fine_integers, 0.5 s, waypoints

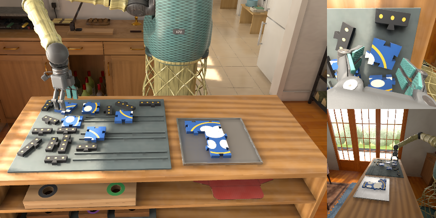R 583 -495 47, 0 1 -100, -98 21 0, 93. Base. Camera 1680 -42 725, -85 -2 -53, -3 100 2
58297,-49514,4662,-19746,24346,99,9334,0,0,0

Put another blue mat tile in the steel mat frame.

58442,-49942,2653,-19682,24498,-23,9334,-2,0,-2
